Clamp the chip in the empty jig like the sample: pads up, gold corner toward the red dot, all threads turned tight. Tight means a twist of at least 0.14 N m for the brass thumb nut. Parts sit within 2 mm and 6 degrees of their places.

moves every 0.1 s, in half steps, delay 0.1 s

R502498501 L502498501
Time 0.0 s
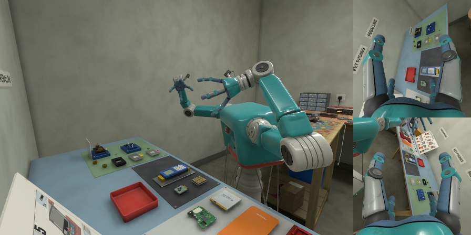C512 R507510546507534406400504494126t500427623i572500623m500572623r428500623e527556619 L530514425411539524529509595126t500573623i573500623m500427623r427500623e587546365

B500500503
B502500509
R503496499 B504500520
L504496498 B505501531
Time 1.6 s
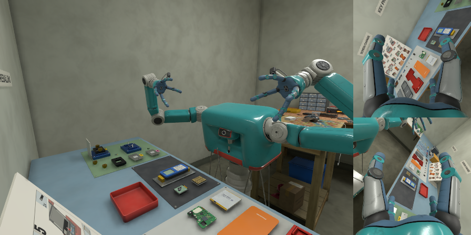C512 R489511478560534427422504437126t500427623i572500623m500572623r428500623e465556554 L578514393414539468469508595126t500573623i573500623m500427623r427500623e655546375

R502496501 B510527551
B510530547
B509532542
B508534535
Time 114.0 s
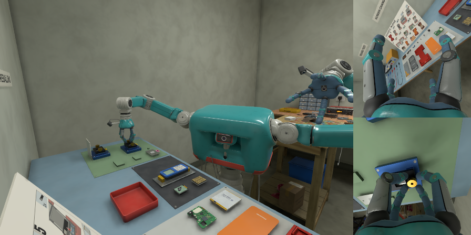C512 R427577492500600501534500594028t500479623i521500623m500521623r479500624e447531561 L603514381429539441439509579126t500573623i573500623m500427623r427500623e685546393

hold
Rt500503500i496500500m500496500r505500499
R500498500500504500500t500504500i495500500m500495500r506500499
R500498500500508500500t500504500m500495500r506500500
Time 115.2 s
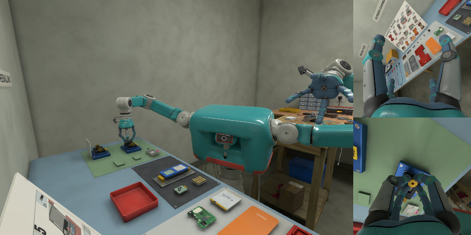C512 R427577493500600500598500519016t500488623i513500624m500517623r484500623e448530561 L603514381429539441439509579126t500573623i573500623m500427623r427500623e685546393

R501498498500620500500t500512492i478500486m500479488r518500490
R501498498500620500500t500512493m500480489r516500491
R501496498500620500500i479500487
R499496497500620500500
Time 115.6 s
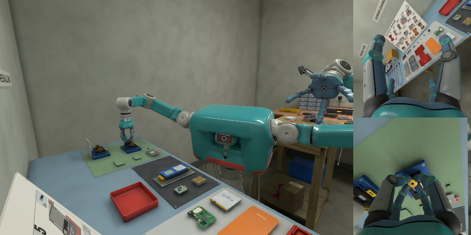C512 R428577493501600500568500427013t500488622i513500623m500515623r486500622e448530562 L603514381429539441439509579126t500573623i573500623m500427623r427500623e685546393

R499496497502620501500
R498496496502620501500
R498496496499620502500
R498496496499620502500m501482490
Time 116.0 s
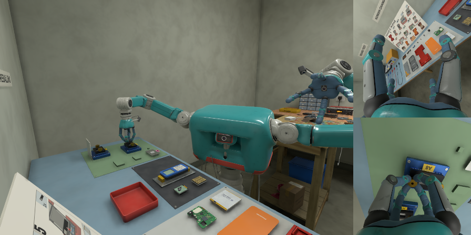C512 R428577493501600500496501400013t500488622i513500623m500514623r486500622e448530561 L603514381429539441439509579126t500573623i573500623m500427623r427500623e685546393

R497496498499620502500
R497496498501620503500
R497496498501620503500m501482490
R494496499500620500500m501482490
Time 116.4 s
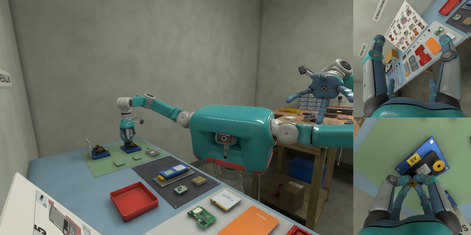C512 R428577492500600500414500450013t500488622i513500623m500514623r486500622e448530562 L603514381429539441439509579126t500573623i573500623m500427623r427500623e685546393

R496496500500622500500m502482491
R496496500501622503500m502482491
R496496500501620503500m502482491
R495496501502620501500i479500487m502482490r516499492
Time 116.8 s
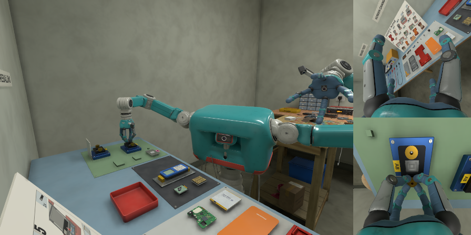C512 R428577492500600500407500537013t500488622i512500623m500514623r486500622e448530561 L603514381429539441439508579126t500573623i573500623m500427623r427500623e685546393

R495496501502620501500m502482490
R496496502501620503500i479499487m502482490
R496496502501620503500i479499487m502482490r517499491
R498496503500612500500i479499487m502482490r517499491
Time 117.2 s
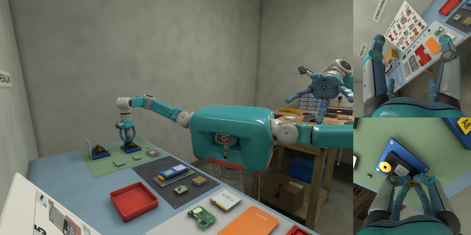C512 R428577492500600500471500596013t500488622i512500623m500514623r485500622e447531561 L603514381429539441439508579126t500573623i573500623m500427623r427500623e685546393

R499496502500570500500i479499487m502482490r517499491
Ri479499487m502482490r517499491
R499496502500504500500i479499487m502482490r517499491
Rt501508496i484499491m502488494r511499495
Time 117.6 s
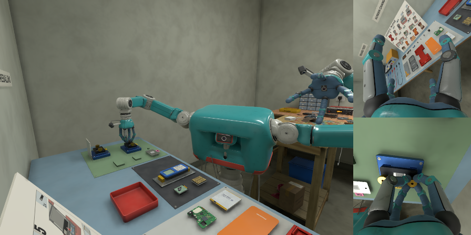C512 R428577492500600500502500600013t500488622i512500623m500515623r485500622e447531561 L603514381429539441439509579126t500573623i573500623m500427623r427500623e685546393

Rt500507496i487499493m502490495r509499495
R499496502501498503500t500502499i495500498m501496499r503500499
R499498502502494501500t500499500i501500500m500501500r499500500
R501498503500486500500t500498500i502500500m500502500r499500500
R499498502498472499500t500497500i503500500m500503500r497500500
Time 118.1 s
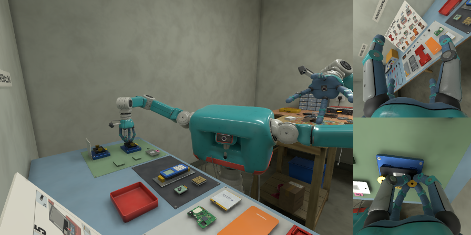C512 R428577492500600501499499600017t500486623i513500624m500516624r484500623e447531561 L603514381429539441439509579126t500573623i573500623m500427623r427500623e685546393

R501496503500436500500t500496500i504500500m500504500r496500500
R500498500500400500500t500495500i506500500m500504500r495500500
R500498500498384499500r497500500
R500498500498382499500t500497500r499500500
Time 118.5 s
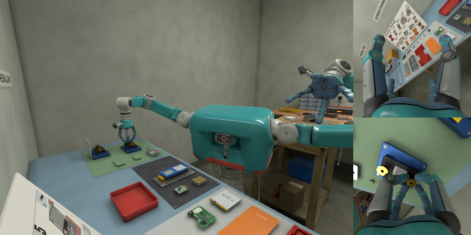C512 R427577492500600501456499590024t500482623i517500623m500519624r480500623e447531561 L603514381429539441439509579126t500573623i573500623m500427623r427500623e685546393

R502496501498380499500i502500500
R502498501500380500500
R502498501499382502500
R502498501498380499500
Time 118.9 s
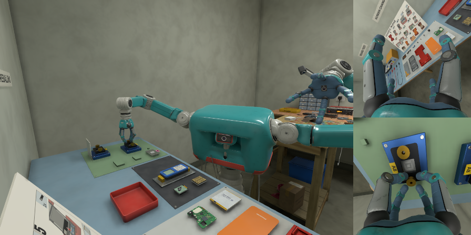C512 R427577492500600500402500522028t500479623i520500623m500521624r479500623e448531561 L603514381429539441439509579126t500573623i573500623m500427623r427500623e685546393

R499496502498380499500
R500498500498380499500
R500498500500380500500
R502498501500380500500
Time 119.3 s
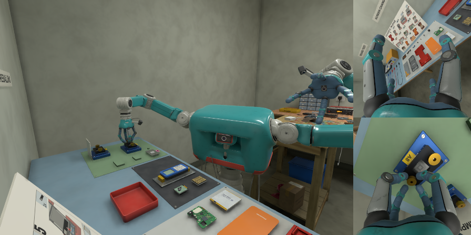C512 R428577492500600499429500429028t500479623i520500623m500521624r479500623e448530561 L603514381429539441439509579126t500573623i573500623m500427623r427500623e685546393

R500498500500380500500
R502498501500380500500
R501498503498380499500
R501496503498380499500
